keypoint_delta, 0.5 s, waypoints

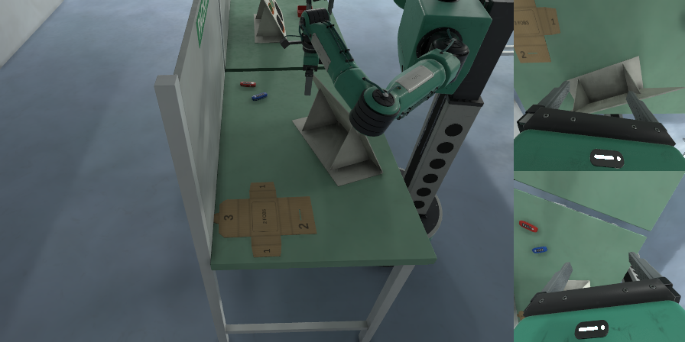R 276 668 1651, 0 100 -1, 86 0 50, 110. L 170 664 1074, 0 100 0, 17 0 99, 110. Base. Camera 980, -1 72 70, 100 1 0

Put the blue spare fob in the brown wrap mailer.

R500499499500500499500500499 L500501499500499500500499500 B524453501
